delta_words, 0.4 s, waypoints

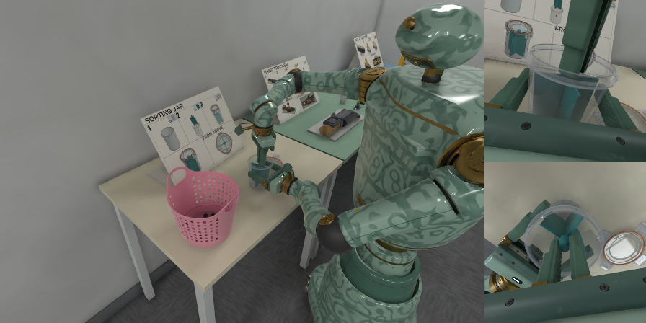R 75 590 853, 0 100 -1, -30 1 96, 13. L 70 626 853, -73 1 68, 68 0 73, 86. Base. Camera 1483, 0 57 82, 100 -1 0

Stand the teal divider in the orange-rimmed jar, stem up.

R right 1 down 6 tipaway 0 close 6 L right 1 tipaway 0 close 9 B500500500
